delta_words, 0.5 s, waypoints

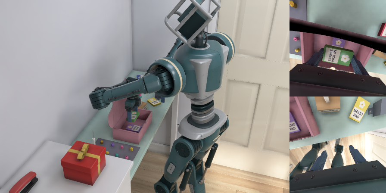R 120 1087 1752, 0 100 0, 33 0 94, 71. L -69 1123 1613, 0 100 -1, 34 0 94, 83. Base. Camera 1222, 0 53 85, 100 0 0

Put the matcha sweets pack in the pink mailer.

L left 1 down 65 near 1 close 10 B500500500
